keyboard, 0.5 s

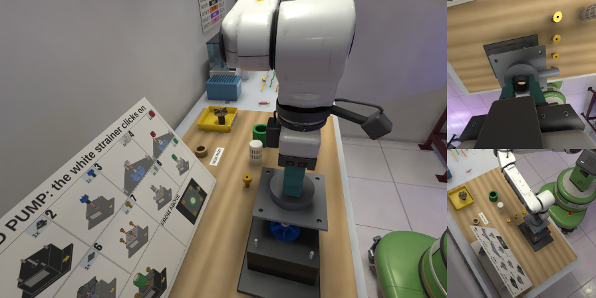R 91 294 263, 0 100 1, 28 -1 96, 31. Base. Camera 494, -6 63 77, 100 10 0

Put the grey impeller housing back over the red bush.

> a9 f14 s21 x12
